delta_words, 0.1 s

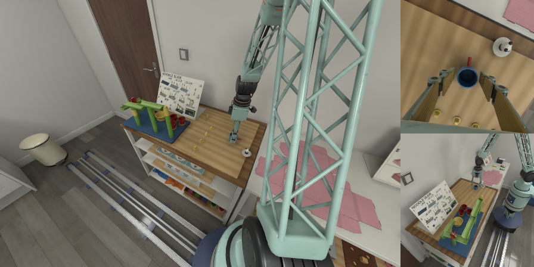R 220 606 629, 0 100 0, -26 0 -96, 72. Base. Head -20 43. Camera 666, 0 68 73, 100 0 0

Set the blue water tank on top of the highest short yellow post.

R down 2 tipaway 0 B500500500
